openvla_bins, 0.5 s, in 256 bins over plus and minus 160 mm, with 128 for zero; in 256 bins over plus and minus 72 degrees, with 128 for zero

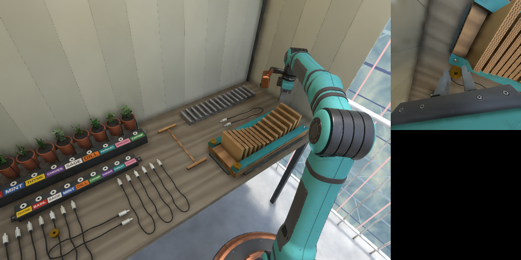R 435 -157 1157, -3 71 70, -32 66 -68, 26. Base. Camera 805, 3 -71 -70

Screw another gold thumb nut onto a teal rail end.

132 147 144 128 128 128 0 128 128 128
